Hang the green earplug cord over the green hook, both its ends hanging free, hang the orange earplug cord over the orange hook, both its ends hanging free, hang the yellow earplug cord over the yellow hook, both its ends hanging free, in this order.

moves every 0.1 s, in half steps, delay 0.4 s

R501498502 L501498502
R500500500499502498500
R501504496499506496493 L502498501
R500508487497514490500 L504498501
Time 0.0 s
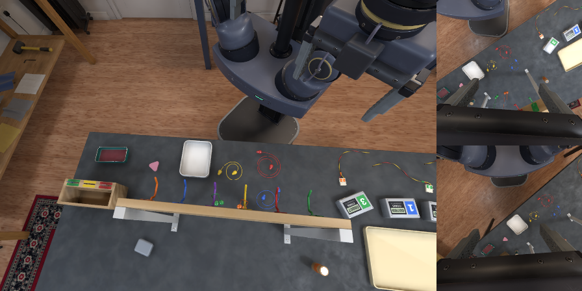C568 R492574355500600500574500433110e484542428 L540574299500600500574500433110e579540361

R501512475495522483492 L508496498
R499516463490530476500 L509496495
R499522454489538470492 L511496495
R499524448487544466500 L511494495
R498526446486546462492 L514492491
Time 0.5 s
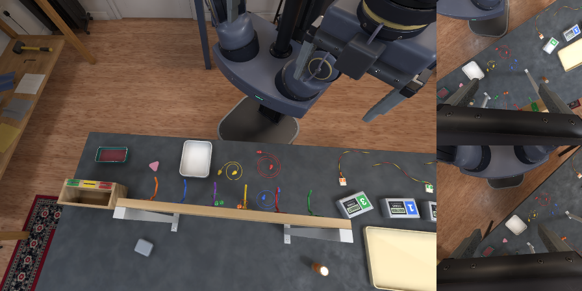C568 R492575353505600499569496428097e484542428 L540574298500600500574500433110e579540361

R497526444486548462500 L515492489
R497524444486548462491 L517494488
R497524444486546462500 L519492488
R497524444486546462492 L521492485
R498524446487546464500 L521490485
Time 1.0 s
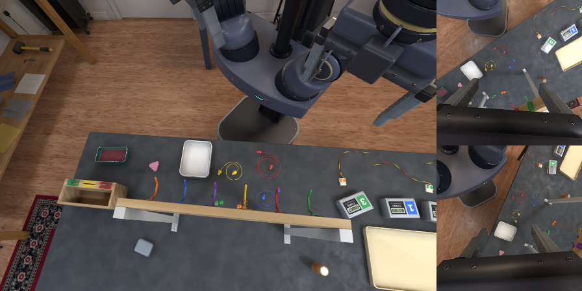C568 R491582340530594482535472411079e481542426 L543573296500600500574500433110e580541360

R499526444486548462492 L521490485
R499526444486548462500 L521490485
R497526444486548462491 L521492485
R497526444487548464500 L522492485
R499526444485548465492 L521492485
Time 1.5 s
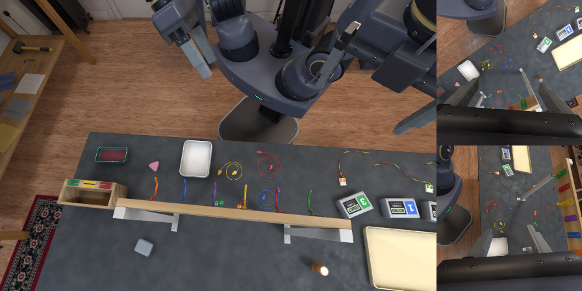C568 R490588325545578457485459410056e478543427 L547571291500600500574500433110e581541357

R501526443484548463500 L521490485
R499526444486546462492 L517492488
R498524446487544464500 L515492489
R499522450488542468500 L514494491
R500518458489538472492 L512494492
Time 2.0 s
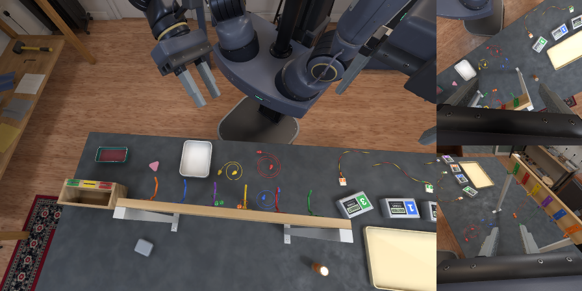C568 R490595310543556429437462432037e477543427 L552569287500600500574500433110e581541353

R501516468491530478500 L509496495
R501514477493522483500 L506496498
R500510481495518485500 L504496501
R502510480495518485500 L506496500
R499508477495520485495 L508498498
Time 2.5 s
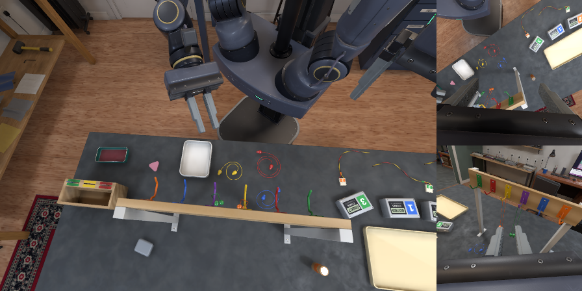C568 R489601296527537411409479464021e473545420 L556568283500600500574500433110e579541351

R498510473493524483500 L506496498e484500501
R497510471492526481500 L506496498e474498504
R497508478493520485500 Le470498505
R496502489495512491500 L504498501e476500503
R497500497 Le486500502
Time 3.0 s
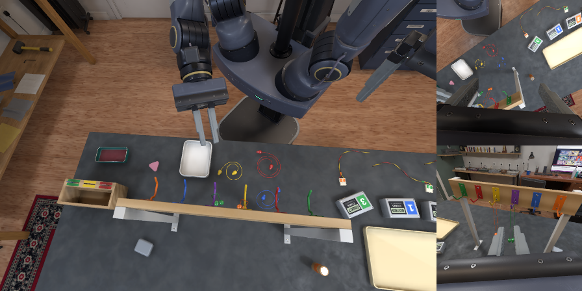C568 R489605290516531406402491480016e476546413 L557567282500600500574500433110e578542350

R502498501499502498497
R501496502500502500497 L499498502
hold
hold
hold
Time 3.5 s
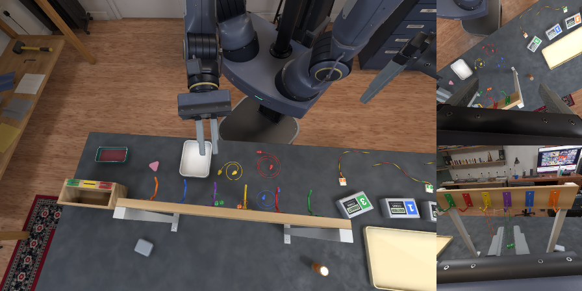C568 R488607286507526404400500493016e487545406 L558567282500600500574500433110e573541351

hold
L501498504
hold
R500498506
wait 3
R501500496e508502491
R502504485e512506479
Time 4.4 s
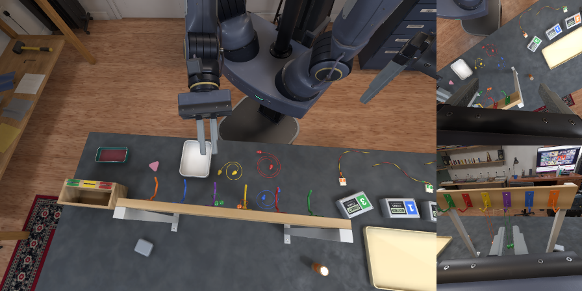C568 R488607286506526404400500493013e487545406 L558567281500600500574500433110e573541351

R505510467499498498500e515512462
R502516453
R503518443500498500500
R504518444
R506514450
R504510459
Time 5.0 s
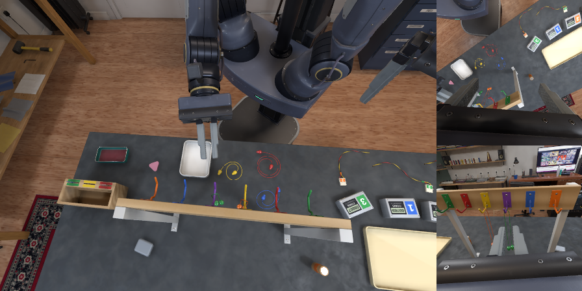C568 R489608283507526404400500493013e489546403 L558567282500600500574500433110e573541351

R502506466
R502506474498500501487
R503504482
R501502489
hold
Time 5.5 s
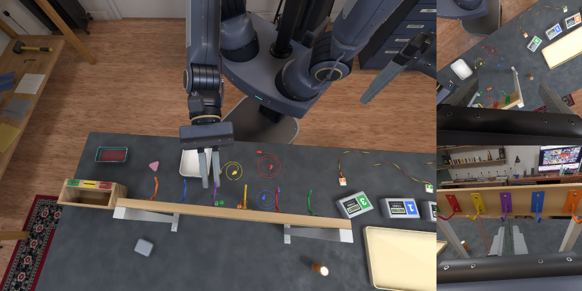C568 R489612268508526404400500492013e490552390 L558567281500600500574500433110e573541351

hold
R501498504
hold
hold
R499498502
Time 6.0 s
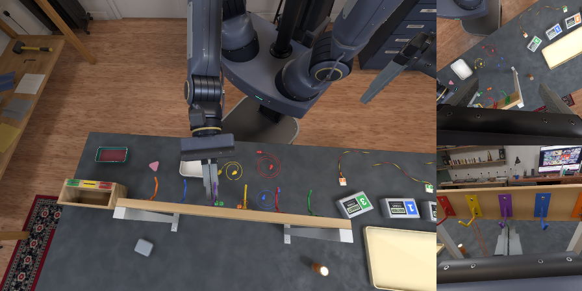C568 R490613263508526404400500492000e491555385 L558567281500600500574500433110e573541351

hold
hold
hold
hold
hold
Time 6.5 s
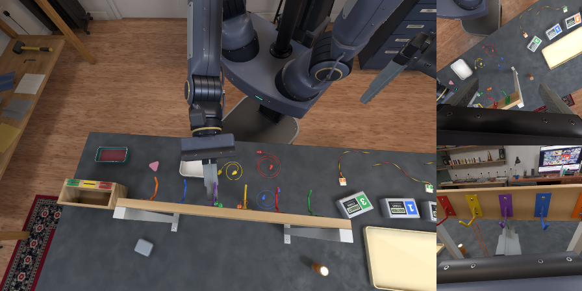C568 R490613263508526404400500492000e491555385 L558567281500600500574500433110e573541351

hold
hold
hold
hold
hold
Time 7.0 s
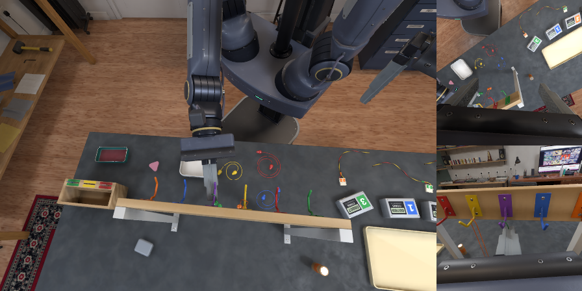C568 R490613263508526404400500492000e491555385 L558567281500600500574500433110e573541351

R495496506501498502500
R492494507500498506500
R486490509498496515500
R486484509497492524500
R488472508497492530500
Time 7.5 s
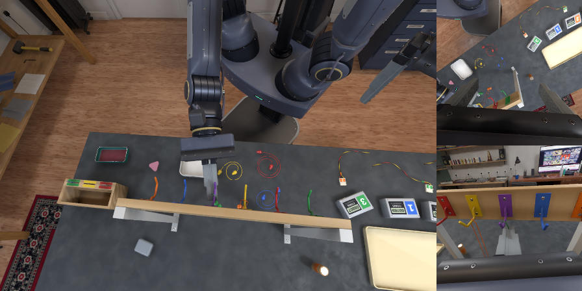C568 R490613263508526404400500492000e491555385 L558567281500600500574500433110e573541351

R492464507498490534500
R500460506499490536500
R498460507499490538500
R504460507499490538500
R507462508499490538500
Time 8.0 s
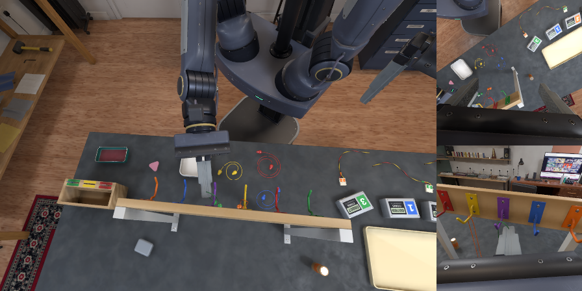C568 R487610265508526404402484488000e489554388 L558567281500600500574500433110e573541351

R512468513499488536500
R516472518500488535500
R515480521502490533500
R514486525501492529500
R511494530501492523500
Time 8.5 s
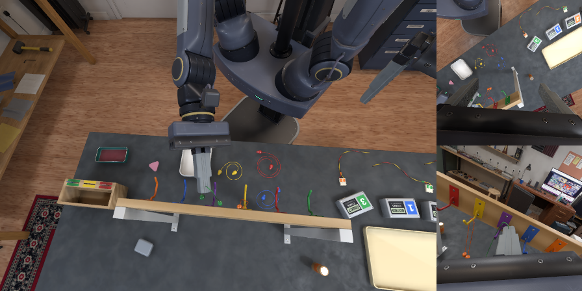C568 R487601266508528404414453479000e488551393 L558567281500600500574500433110e573541351

R513498534500492521500
R514498533500494519500
R526500530500494519500
R539500524498494515500
R547500517500496513500
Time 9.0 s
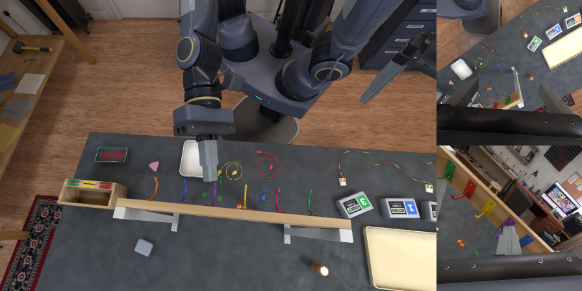C568 R491596270508531405432432472000e488548399 L558567281500600500574500433110e573541351

R559500509500498508500
R568500502502498506500
R583500497500498506500
R587498496
R596500498499498504500
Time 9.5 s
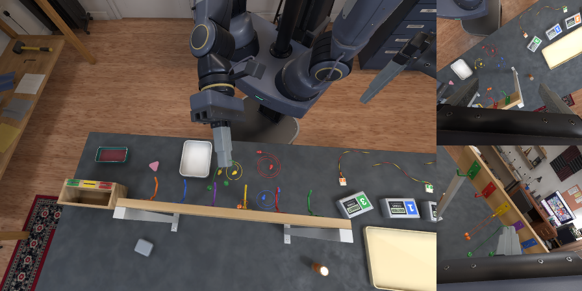C568 R499596276508532406445423469000e498545403 L558567282500600500574500433110e573541351

R587498498501498504500
R581498498501498504500
R566498498499500504500
R554498500
R542500502
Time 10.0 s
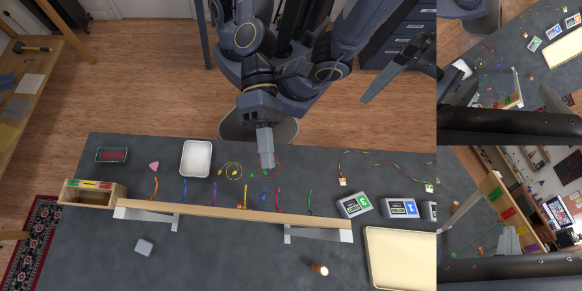C568 R519597275508533406449420468000e515547403 L558567281500600500574500433110e573541351

R527498500500498500500
R517498501501498502500
hold
hold
R501498504
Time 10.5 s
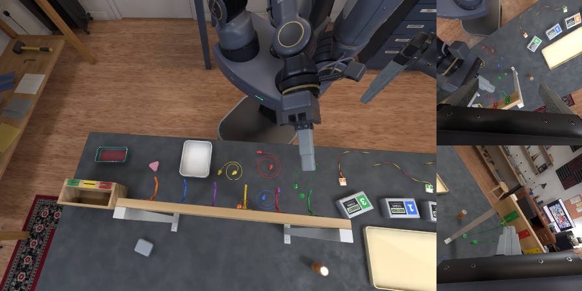C568 R536597274508534406452419467000e526550403 L558567282500600500574500433110e572541351

hold
hold
hold
hold
hold
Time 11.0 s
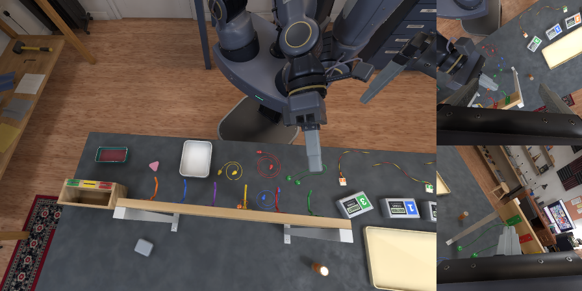C568 R538597274508534406453419466000e526550402 L558567282500600500574500433110e572541351

hold
hold
hold
hold
hold
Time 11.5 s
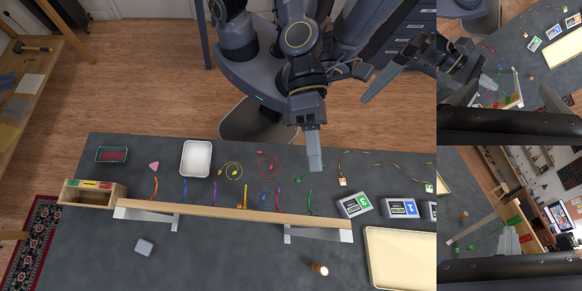C568 R538597274508534406453419466000e526550402 L558567281500600500574500433110e572541351

hold
hold
hold
hold
hold
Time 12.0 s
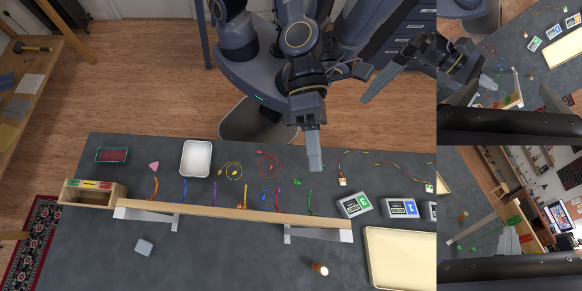C568 R538597274508534406453419466000e526550402 L558567281500600500574500433110e572541351

hold
R500498500
R499498496
R498498488
R496498480
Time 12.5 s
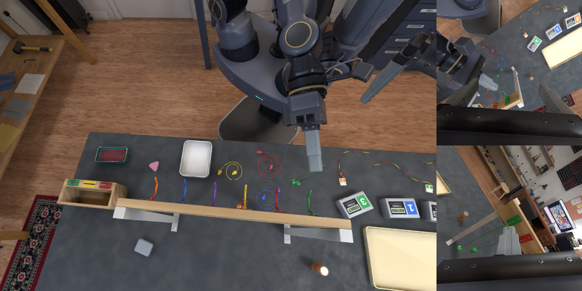C568 R538597274508534406453419466000e526550402 L558567281500600500574500433110e572541351

R496500472
R496498466
R497498463
R495498464
R497500470
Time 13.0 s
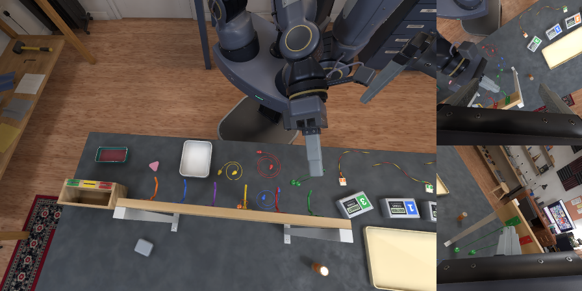C568 R538597271508534406453419466000e525551400 L558567282500600500574500433110e572541351

R497498476
R493498483498502494500
R486502494498504488500
R479508500499506482500
R476512503497508476500
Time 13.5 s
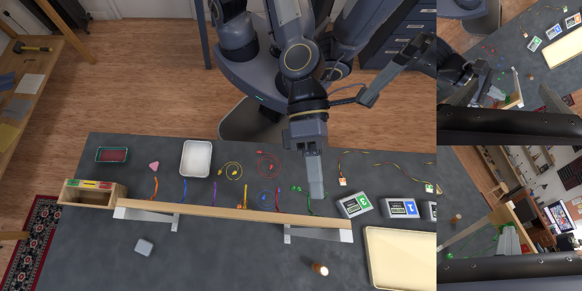C568 R537597261508534406452419466000e519554390 L558567281500600500574500433110e572541351

R480520504497510471500
R487526506499510469500
R493530504500512465500
R497532503499512463500e551526495
R501534504499512463500e559534494
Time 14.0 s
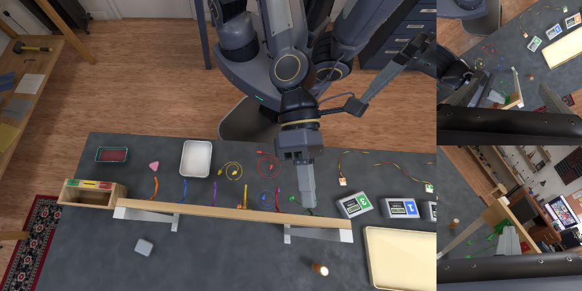C568 R532599258508532406442425469000e520556388 L558567281500600500574500433110e573541351

R503532503500512465500e559536494
R505528503498510465500e550534493
R507524502498510465514e542532493
R507518502500508473500e530524495
R507512502501504483500e520518498
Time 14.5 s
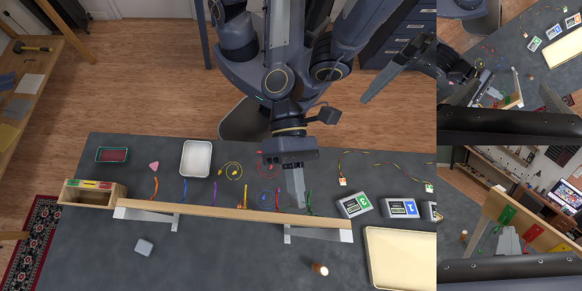C568 R531607259508529405419447477000e532561388 L558567281500600500574500433110e572541351

R503504503500502492500e510508499
hold
hold
hold
hold
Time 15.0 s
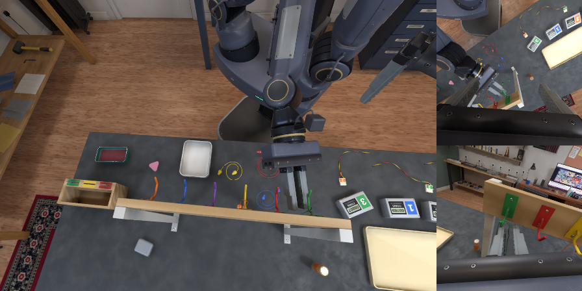C568 R532613258508526404406469484014e541568386 L558567281500600500574500433110e572541351

hold
hold
hold
hold
hold
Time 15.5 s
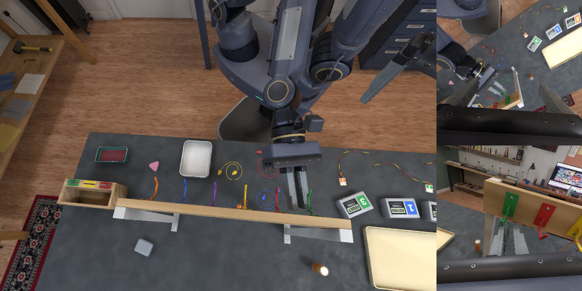C568 R533614259508526404406470484014e542568386 L558567281500600500574500433110e572541351

hold
hold
hold
hold
hold
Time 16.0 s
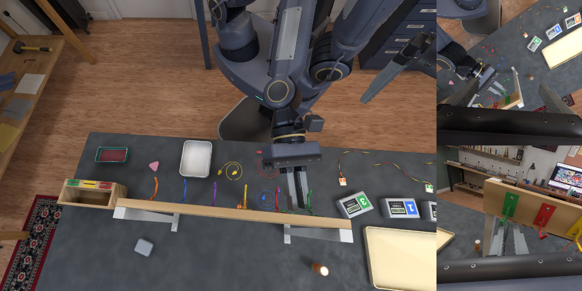C568 R533614259508526404406470484014e542568386 L558567281500600500574500433110e572541351

hold
hold
hold
R497496511
R496496522e515500514
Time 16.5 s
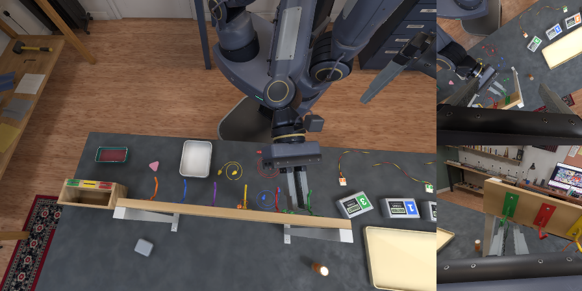C568 R533613259508526404406470484014e542568386 L558567281500600500574500433110e572541351

R497494539e526498530
R498494553e527492540
R487490559499500498500
R484492543499502496500
hold
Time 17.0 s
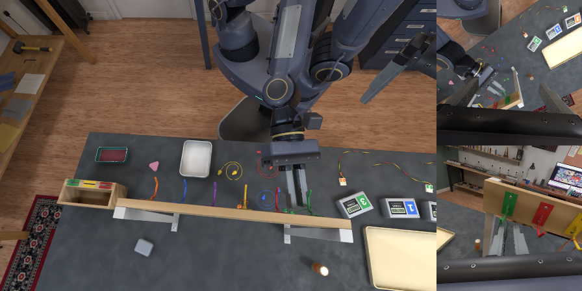C568 R532613260508526404406470484014e543568388 L558567281500600500574500433110e572541351

R499500504
hold
hold
hold
hold
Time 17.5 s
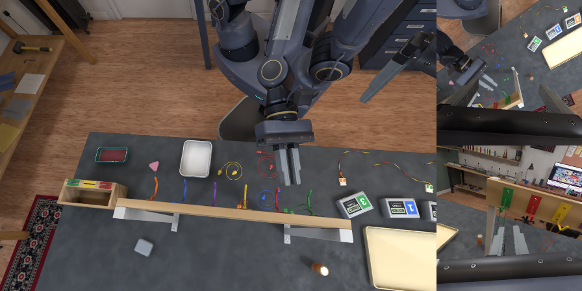C568 R530612270508525404405472485014e547565395 L558567282500600500574500433110e572541351

hold
hold
hold
hold
hold
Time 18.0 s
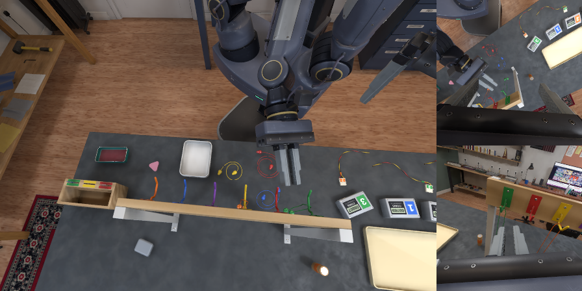C568 R530612270508525404405472485014e547565396 L558567281500600500574500433110e572541351

R490498503501500498500
R478496503502502493500
R456496501502504487500
R439496500500504481500
R425496500501506477500
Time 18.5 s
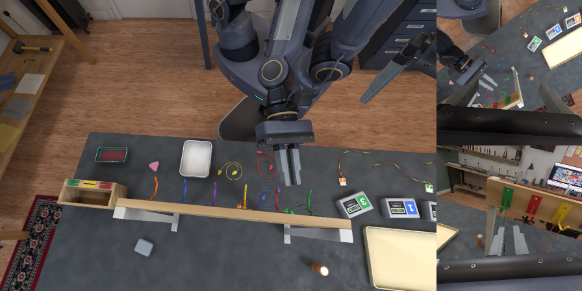C568 R530612270508525404405472485014e547565396 L558567281500600500574500433110e572541351

R421496501503506476500
R428496497504506478500
R435498493502504480500
R457500484502504485500
R476502476
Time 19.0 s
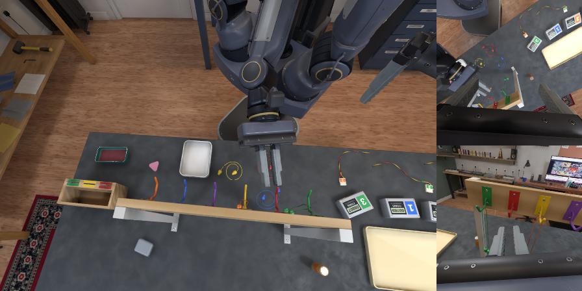C568 R518612270508526404402484488014e537561392 L558567281500600500574500433110e572541351

R493506471
R499506471499500498486
R502504479
R500502487
hold
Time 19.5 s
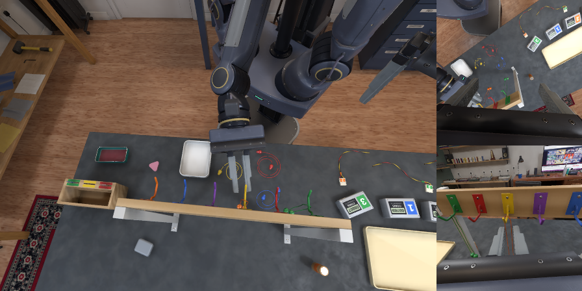C568 R505612266508526404400499492014e523558387 L558567281500600500574500433110e573541351

hold
hold
hold
hold
hold
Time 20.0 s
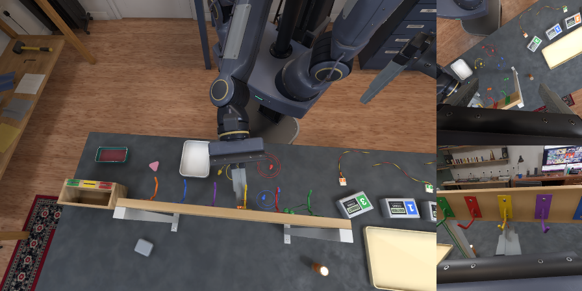C568 R505613261508526404400500492000e522560383 L558567281500600500574500433110e573541351

hold
hold
hold
hold
hold
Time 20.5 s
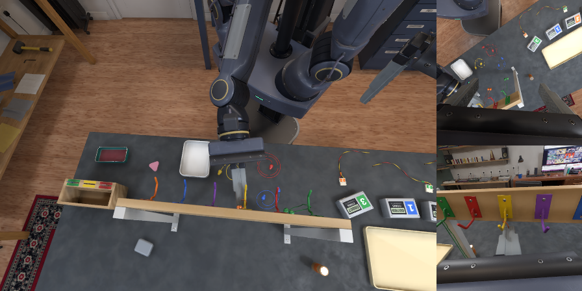C568 R505613261508526404400500492000e522560383 L558567281500600500574500433110e572541351

R497496505499500504500
R492496507500498506500
R486490509500496513500
R480484510498494521500
R485474511496492528500
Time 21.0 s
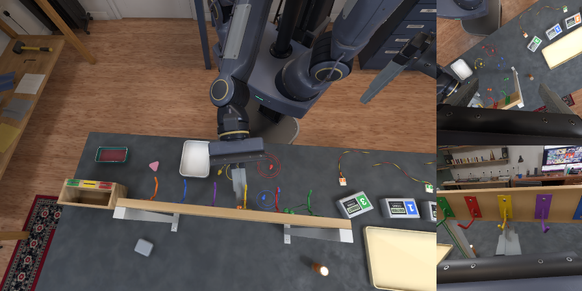C568 R505613261508526404400500492000e522560383 L558567281500600500574500433110e572541351

R493468511497490532500
R499460511499490536500e507490517
R499458511497490539500e508490519
R504462511499490538500e506490519
R505464511499490538500e501488518
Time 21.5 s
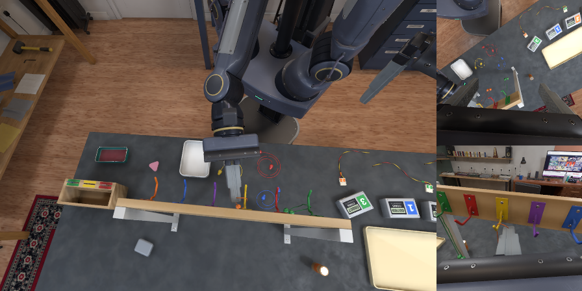C568 R501611262508527404402486488000e521559384 L558567281500600500574500433110e573541351

R512466513499488536500e504488520
R517470516501488537500e505488522
R519476519502490533500
R516482524501490529500
R509492529499492525500
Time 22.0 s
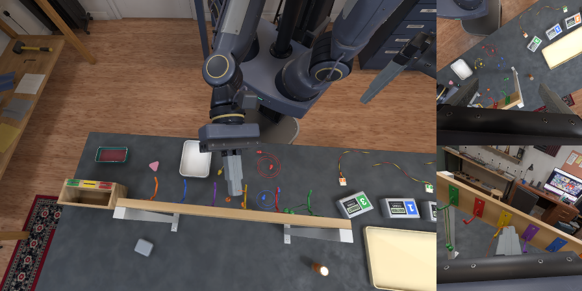C568 R502601264508529405413455479000e523556389 L558567281500600500574500433110e572541351

R508496531500494521500
R502500535500494519500
R490500536500494519500
R476500532499494517500
R463500524500494515500
